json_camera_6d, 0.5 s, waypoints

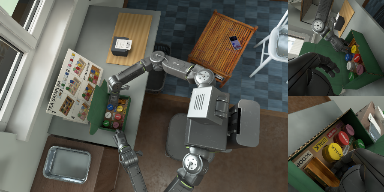R -183 36 1303, -2 10 99, -19 98 -10, 23, tips 12 19 104, 20 54 106, 5 55 105, -8 36 47, -18 35 43. L -143 242 1088, -40 22 89, 17 97 -16, 46, tips 13 -10 104, 20 -69 105, 5 -69 105, -9 -34 56, -18 -33 50. Base. Camera 2095, -10 -29 -95
{"right": {"position": [-0.183, 0.036, 1.303], "rotation": [0.981, 0.196, 0.001, -0.195, 0.976, -0.101], "gripper": 0.023, "thumb": [0.012, 0.019, 0.104], "index": [0.020, 0.054, 0.106], "middle": [0.005, 0.055, 0.105], "ring": [-0.008, 0.036, 0.047], "little": [-0.018, 0.035, 0.043]}, "left": {"position": [-0.143, 0.242, 1.088], "rotation": [0.902, -0.092, 0.422, 0.174, 0.972, -0.158], "gripper": 0.046, "thumb": [0.013, -0.010, 0.104], "index": [0.020, -0.069, 0.105], "middle": [0.005, -0.069, 0.105], "ring": [-0.009, -0.034, 0.056], "little": [-0.018, -0.033, 0.050]}, "base": [0.000, 0.000, 0.000]}

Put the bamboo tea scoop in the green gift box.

{"right": {"position": [-0.183, 0.036, 1.303], "rotation": [0.981, 0.196, 0.000, -0.195, 0.976, -0.101], "gripper": 0.030, "thumb": [0.012, 0.015, 0.104], "index": [0.020, 0.057, 0.106], "middle": [0.005, 0.058, 0.106], "ring": [-0.009, 0.036, 0.047], "little": [-0.018, 0.035, 0.042]}, "left": {"position": [-0.143, 0.242, 1.088], "rotation": [0.902, -0.092, 0.422, 0.173, 0.972, -0.159], "gripper": 0.046, "thumb": [0.012, -0.010, 0.104], "index": [0.020, -0.069, 0.105], "middle": [0.005, -0.068, 0.105], "ring": [-0.009, -0.034, 0.055], "little": [-0.018, -0.033, 0.050]}, "base": [0.000, 0.000, 0.000]}
